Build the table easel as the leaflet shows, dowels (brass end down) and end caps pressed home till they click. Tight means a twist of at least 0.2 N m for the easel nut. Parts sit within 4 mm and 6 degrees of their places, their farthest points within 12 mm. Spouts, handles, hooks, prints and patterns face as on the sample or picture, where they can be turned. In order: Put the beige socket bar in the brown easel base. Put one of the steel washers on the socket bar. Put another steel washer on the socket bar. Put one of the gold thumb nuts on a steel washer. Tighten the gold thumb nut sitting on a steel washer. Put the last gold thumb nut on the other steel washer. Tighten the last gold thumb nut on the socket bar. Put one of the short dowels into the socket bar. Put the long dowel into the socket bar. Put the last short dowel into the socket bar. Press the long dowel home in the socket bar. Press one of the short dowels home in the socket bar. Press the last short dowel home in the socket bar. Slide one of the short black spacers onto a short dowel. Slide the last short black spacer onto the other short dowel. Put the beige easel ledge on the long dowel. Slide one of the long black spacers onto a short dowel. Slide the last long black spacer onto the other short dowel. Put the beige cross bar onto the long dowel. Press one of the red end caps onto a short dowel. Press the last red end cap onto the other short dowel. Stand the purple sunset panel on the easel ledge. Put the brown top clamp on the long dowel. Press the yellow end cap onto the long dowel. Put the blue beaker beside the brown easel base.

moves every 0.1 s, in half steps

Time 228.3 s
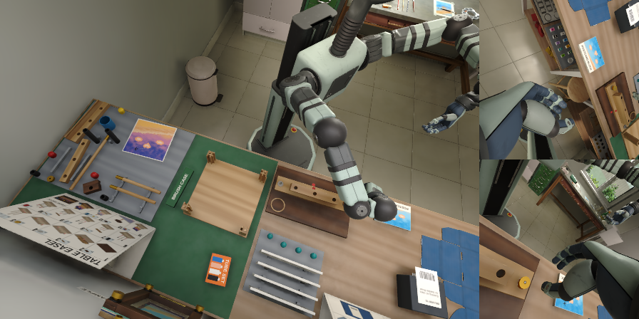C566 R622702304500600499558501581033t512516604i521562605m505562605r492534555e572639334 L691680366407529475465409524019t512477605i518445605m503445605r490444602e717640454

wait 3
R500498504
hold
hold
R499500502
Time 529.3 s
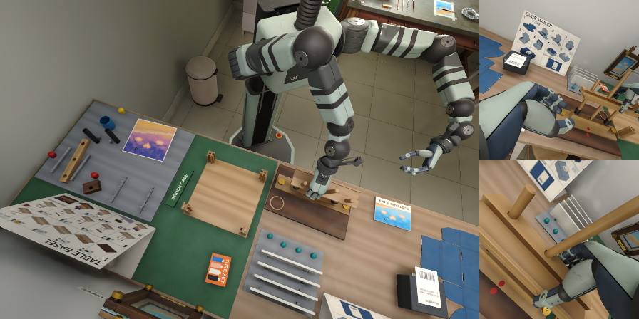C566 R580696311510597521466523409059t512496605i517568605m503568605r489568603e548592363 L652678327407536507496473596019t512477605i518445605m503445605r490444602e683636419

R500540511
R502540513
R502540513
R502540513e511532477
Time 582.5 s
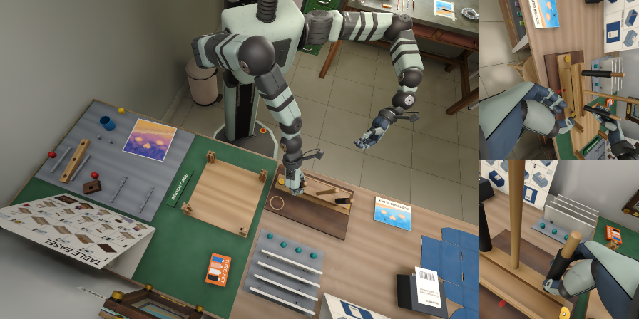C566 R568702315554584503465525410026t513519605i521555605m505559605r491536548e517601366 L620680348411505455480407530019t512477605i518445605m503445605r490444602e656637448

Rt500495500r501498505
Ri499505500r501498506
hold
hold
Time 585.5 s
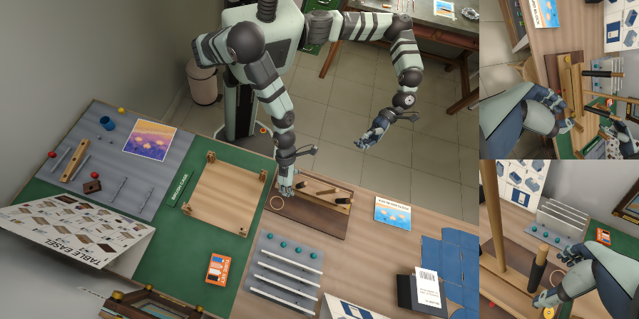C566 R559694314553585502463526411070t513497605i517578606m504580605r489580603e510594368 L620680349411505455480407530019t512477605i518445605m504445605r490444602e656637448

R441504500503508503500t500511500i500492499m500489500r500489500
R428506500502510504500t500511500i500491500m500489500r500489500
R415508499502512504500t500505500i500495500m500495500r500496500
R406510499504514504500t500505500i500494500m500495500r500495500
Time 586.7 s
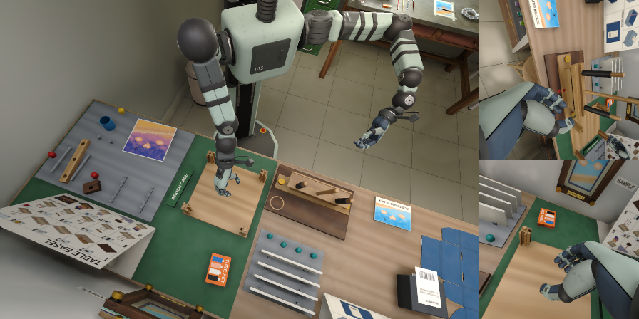C566 R502700312543590494436526427041t513512604i517567605m504566605r489567602e483590364 L620680348411505455480407530019t512477605i518445605m503445605r490444602e656637448

R401510500503514506500
R401510502503514506500
R401510505503514506500
R401510508503516506500
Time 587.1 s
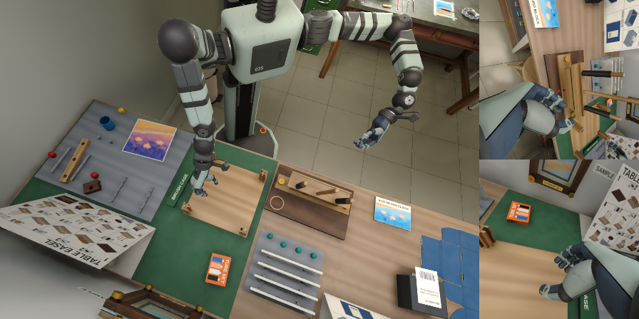C566 R484702312540592492429525434042t513512604i517567605m504566605r489567602e472591364 L620680348411505455480407530019t512477605i518445605m503445605r490444602e656637448

R403512512504516504500
R403512515504516504500
R403512515505514507500
R403510515503514508500
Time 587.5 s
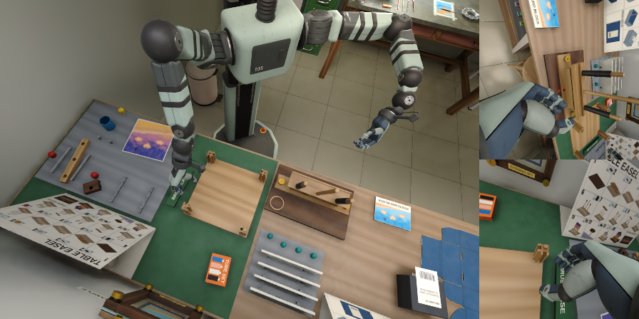C566 R460705314534593491421524444042t513512604i517567605m504566605r489567602e462592365 L620680348411505455480407530019t512477605i518445605m503445605r490444602e656637448

R403512518505516507500
R405512516503516506500
R403510518503516506500
R403510521503516506500
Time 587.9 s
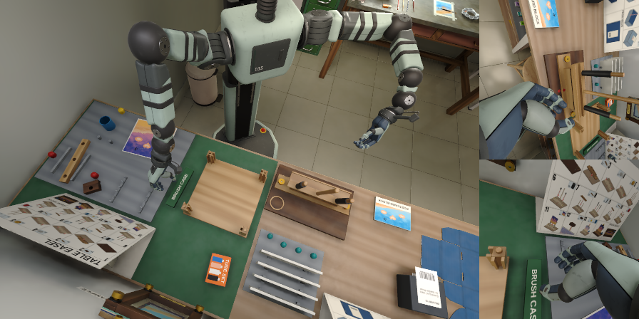C566 R440708318529595490414522455042t513512604i517567605m504566605r489567602e454595366 L620680348411505455480407530019t512477605i518445605m503445605r490444602e656637448

R401512526505516507500
R400514531505516507500
R400512534505516507500
R400512534505516507500
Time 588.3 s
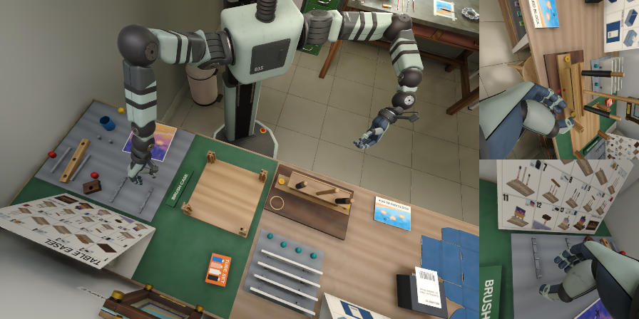C566 R418711324524597490408519466042t513512604i517567605m504566605r489567602e447598368 L620680348411505455480407530019t512477605i518445605m503445605r490444602e656637448

R398512535505518507500
R400514534505518507500
R401514535505518507500
R404512538503516506500
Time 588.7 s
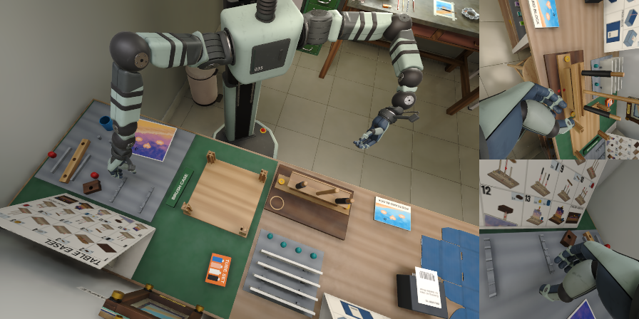C566 R400713329519598491404516477042t513512604i517567605m504566605r489567602e440603369 L620680348411505455480407530019t512477605i518445605m503445605r490444602e656637448

R406512542503516506500
R412512547503516508500
R415512550503516508500
R415510550505516507500
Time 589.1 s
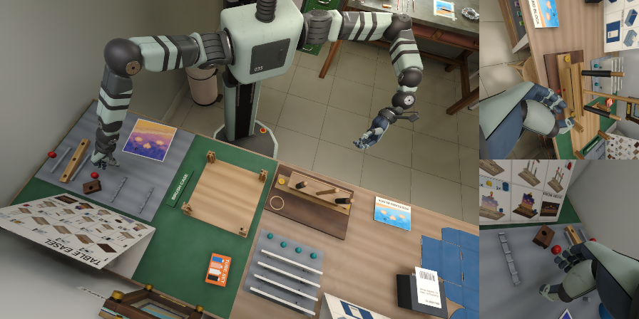C566 R378717340513599491401512490042t513512604i517567605m504566605r489567602e433609371 L620680348411505455480407530019t512477605i518445605m503445605r490444602e656637448

R415512550503516506500
R416512551503516506500
R415512553505516507500
R416512551505516507500
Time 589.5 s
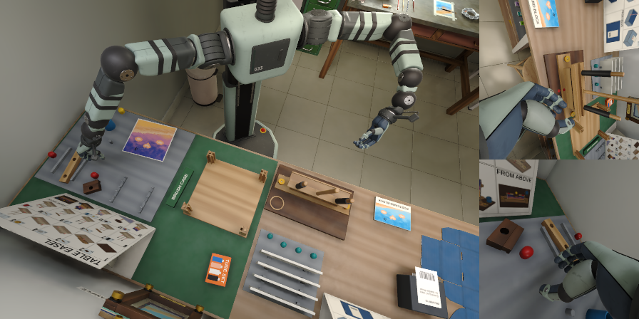C566 R360719350508599493400508502042t513512604i517567605m504566605r489567602e426617374 L620680348411505455480407530019t512477605i518445605m504445605r490444602e656637448

R416512551505516507500
R416512551505516507500
R416512548502516507500
R419512548502516507500
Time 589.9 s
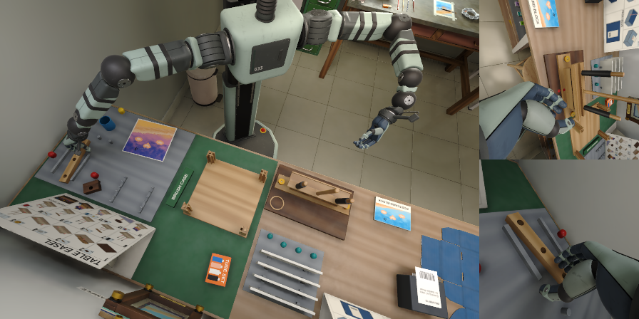C566 R341722361503600495401503514042t513512604i517567605m504566605r489567602e419629378 L620680348411505455480407530019t512477605i518445605m503445605r490444602e656637448

R433508542503512506500
R452504529503508506500
R473500518502506504500
hold
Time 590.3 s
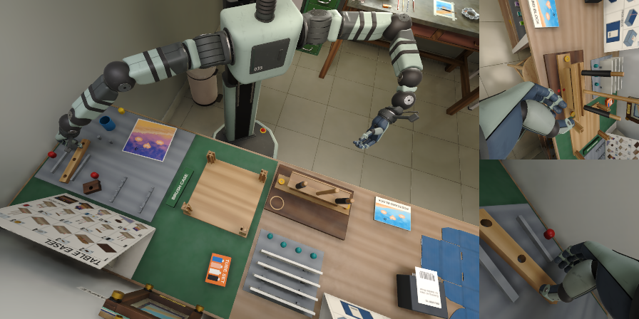C566 R332724366500600497402500520042t513512604i517567605m504566605r489567602e415639383 L619679348411505455480407530019t512477605i518445605m503445605r490444602e656637448

R500498503
hold
hold
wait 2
R504498504
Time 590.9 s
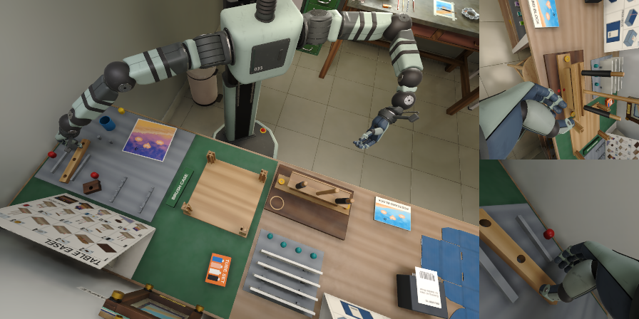C566 R332724366500600497402500520042t513512604i517567605m504566605r489567602e415639383 L619680348411505455480407530019t512477605i518445605m503445605r490444602e656637448

hold
hold
R503496503
hold
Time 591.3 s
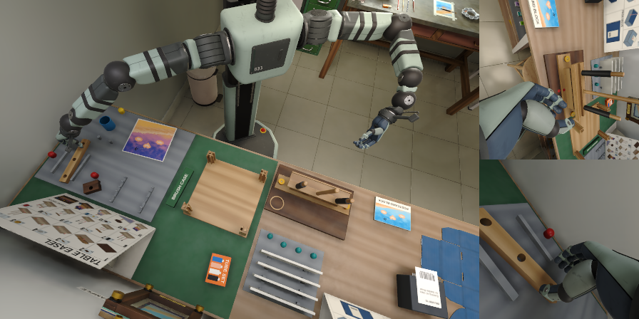C566 R333724366500600497402500520042t513512604i517567605m504566605r489567602e415638383 L620680348411505455480407530019t512477605i518445605m504445605r490444602e656637448

hold
R501504501
R501514501
R500524500
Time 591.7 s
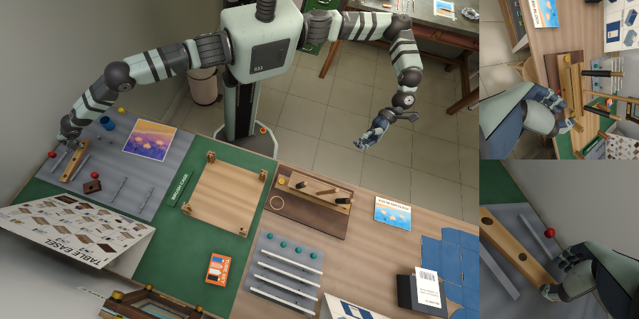C566 R333725366500600497402500520042t513512604i517567605m504566605r489567602e415640383 L620680348411505455480407530019t512477605i518445605m503445605r490444602e656637448

R501530499
R500530500
R499522501
R499516504
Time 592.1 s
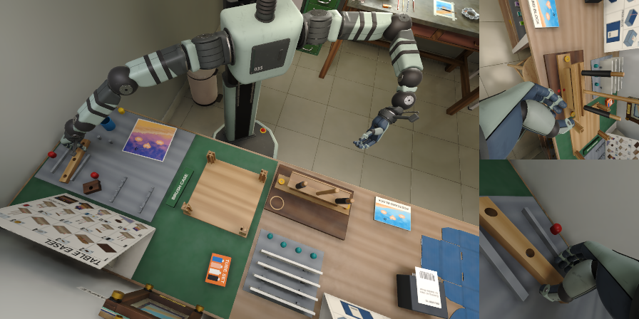C566 R333731366500600497402500520042t513512604i517567605m504566605r489567602e414647386 L619680348411505455480407530019t512477605i518445605m503445605r490444602e656637448

R501514501497500500500
R501512501
R501508501
hold
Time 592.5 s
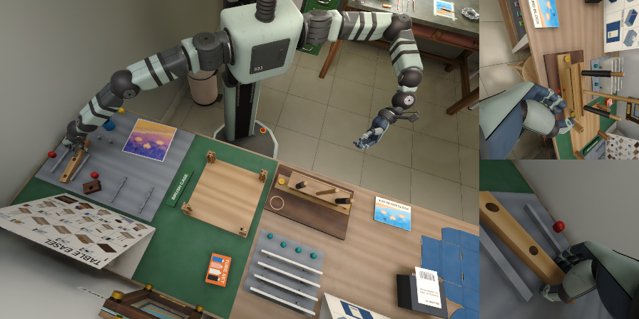C566 R333734366500600497402501520042t513512604i517567605m504566605r489567602e415649385 L620680348411505455480407530019t512477605i518445605m503445605r490444602e656637448

hold
hold
Rt500504500i500497500m500497500r500496500
Rt500505500i500495500m500495500r500495500
Rt500505500r500495500
